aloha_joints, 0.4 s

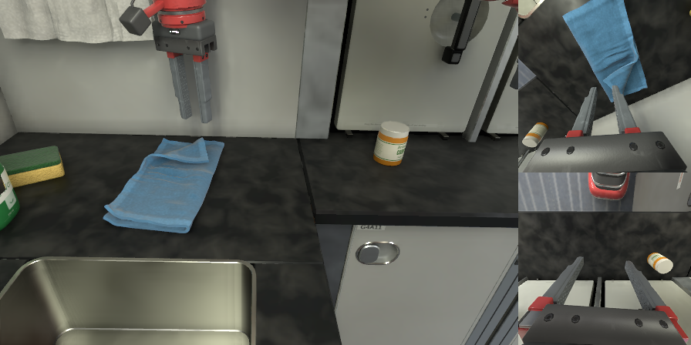R joints 33 35 -33 6 16 -40 40, 617 5 177, 0 0 -100, 0 100 0, 80. L joints 8 34 23 2 -4 -35 -75, 566 550 115, 6 -5 -100, 37 93 -2, 28. Torso joints 880. Camera 58 408 324, 85 6 -53, 9 -100 3
[0.146, 0.593, 0.394, 0.028, -0.072, -0.610, -1.317, 0.35, 0.581, 0.616, -0.574, 0.102, 0.288, -0.693, 0.694, 1.00, 0.880]

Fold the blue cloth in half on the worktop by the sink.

[0.135, 0.591, 0.388, 0.031, -0.071, -0.608, -1.359, 0.35, 0.581, 0.616, -0.574, 0.103, 0.288, -0.693, 0.694, 1.00, 0.880]
